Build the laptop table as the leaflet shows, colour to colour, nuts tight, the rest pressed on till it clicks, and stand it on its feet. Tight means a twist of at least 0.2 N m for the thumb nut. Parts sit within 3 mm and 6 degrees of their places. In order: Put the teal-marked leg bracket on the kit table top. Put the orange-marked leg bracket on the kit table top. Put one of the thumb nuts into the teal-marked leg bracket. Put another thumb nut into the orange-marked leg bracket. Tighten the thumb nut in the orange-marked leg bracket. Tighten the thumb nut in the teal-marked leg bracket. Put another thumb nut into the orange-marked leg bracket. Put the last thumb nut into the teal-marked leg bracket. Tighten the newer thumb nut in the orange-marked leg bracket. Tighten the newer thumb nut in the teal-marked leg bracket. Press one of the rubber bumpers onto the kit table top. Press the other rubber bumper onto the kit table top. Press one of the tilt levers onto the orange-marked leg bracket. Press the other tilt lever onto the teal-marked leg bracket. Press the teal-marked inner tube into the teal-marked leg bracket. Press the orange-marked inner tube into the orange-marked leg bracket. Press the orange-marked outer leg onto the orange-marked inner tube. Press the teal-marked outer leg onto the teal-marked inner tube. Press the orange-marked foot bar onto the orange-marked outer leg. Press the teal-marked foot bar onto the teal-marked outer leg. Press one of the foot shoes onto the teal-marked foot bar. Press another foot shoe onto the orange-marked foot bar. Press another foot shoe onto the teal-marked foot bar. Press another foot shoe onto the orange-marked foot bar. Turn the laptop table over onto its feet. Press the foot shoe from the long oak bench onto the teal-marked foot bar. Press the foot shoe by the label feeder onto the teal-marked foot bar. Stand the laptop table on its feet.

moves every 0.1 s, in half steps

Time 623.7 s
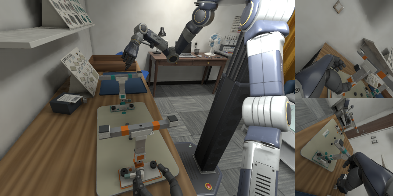C530 R473564445454589498509502400021t515521624i515572625m506544574r490540566l479539560e551556501 L507592301458508591591506541051t515486624i521420626m504420626r488420622l473418609e584552321

R437572564500516516500
R443570558501516514500
R466544536501510510500
hold
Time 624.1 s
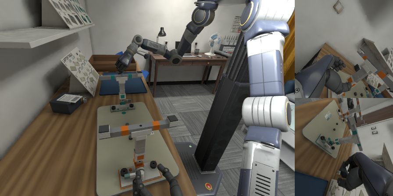C530 R460579458445583504497503400021t515521624i515572625m506544574r490540566l479539560e556559499 L507592301458508591591506541051t515486624i521420626m504420626r488420622l473418609e584552321

hold
hold
hold
hold
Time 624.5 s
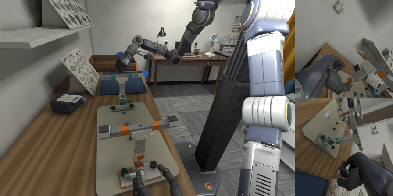C530 R459580459444583504497503400021t515521624i515572625m506544574r490540566l479539560e556559499 L507592301458507591591506541051t515486624i521420626m504420626r488420622l473418609e584552321

B500498503
B500491512
B499480526
B499470538
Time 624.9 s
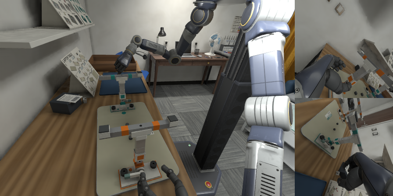C530 R458580457444582503499503400021t515521624i515572625m506544574r490540566l479539560e553559501 L510593300456507590590506544051t515486624i521420626m504420626r488420622l473418609e588552324

B500461549
B500454558
B500449566
B500445570
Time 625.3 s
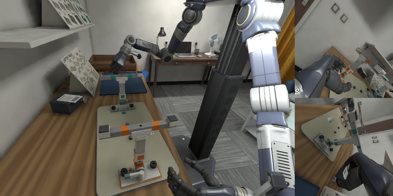C530 R452580452444583494516503401021t515521624i515572625m506544574r490540566l479539560e537559511 L529592306442508581582506557051t515486624i521420626m504420626r488420622l473418609e603552343

B501443572
B501444572
B501446570
B501450565
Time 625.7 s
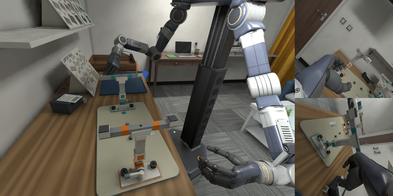C530 R445580440447583480540503408021t515521624i515572625m506544574r490540566l479539560e515559518 L556592318424508564565506576051t515486624i521420626m504420626r488420622l473418609e617552368

B500456557
B499463547
B499472536
B500482524
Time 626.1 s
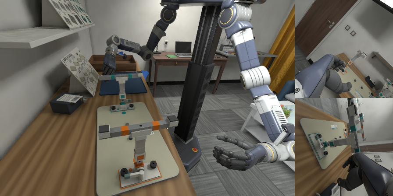C530 R442580433451583472553503415021t515521624i515572625m506544574r490540566l479539560e500559520 L570592329415508552552506585051t515486624i521420626m504420626r488420622l473418609e623552388

B500492511
hold
hold
hold
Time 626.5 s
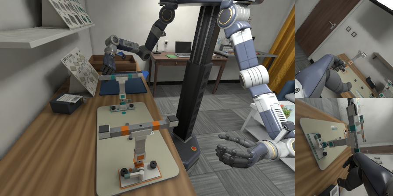C530 R442580431452583471555503416021t515521624i515572625m506544574r490540566l479539560e498559520 L572592330414508550551506586051t515486624i521420626m504420626r488420622l473418609e623552390

hold
hold
hold
hold
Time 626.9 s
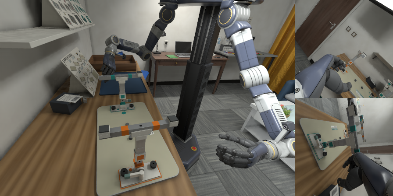C530 R442580431451583471555503416021t515521624i515572625m506544574r490540566l479539560e498559520 L572592330414508550551506586051t515486624i521420626m504420626r488420622l473418609e623552390

hold
R469528506497506505500
R434558512494512510500
R422568514491514511500
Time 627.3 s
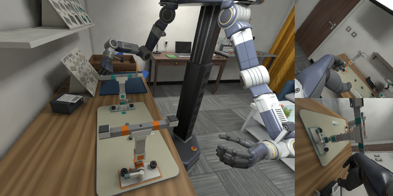C530 R435586432447580472551503414021t515521624i515572625m506544574r490540566l479539560e499560520 L572592330414507550551506586051t515486624i521420626m504420626r488420622l473418609e623552390

R422568514490516513500
R420564513490516515500
R420558513491516516500
R419552514491518516500
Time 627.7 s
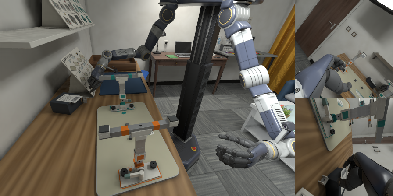C530 R416600434436573474540502408021t515521624i515572625m506544574r490540566l479539560e497559517 L572592330414508550551506586051t515486624i521420626m504420626r488420622l473418609e623552390

R427548512490516515500
R455544507494510510500
R486538504
R499520502
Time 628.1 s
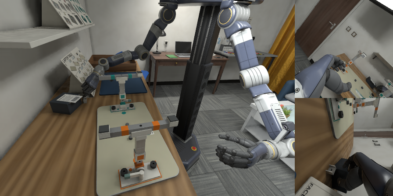C530 R405610436430567476533500405021t515521624i515572625m506544574r490540566l479539560e493557513 L572592330414508550551506586051t515486624i521420626m504420626r488420622l473418609e623552390

R503506504
hold
hold
hold
hold
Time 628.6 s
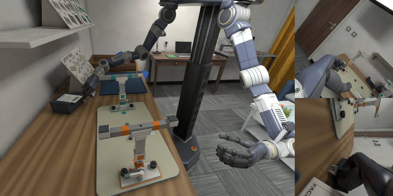C530 R405611436429567476533500405021t515521624i515572625m506544574r490540566l479539560e494557513 L572592330414508550551506586051t515486624i521420626m504420626r488420622l473418609e623552390

R500512500
R498524499
R500528500
R502526501
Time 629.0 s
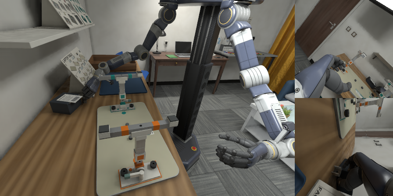C530 R405617435430567476533500405021t515521624i515572625m506544574r490540566l479539560e493557510 L572592330414508550551506586051t515486624i521420626m504420626r488420622l473418609e623552390

R501524503
R501522503
R502512501
R502502501
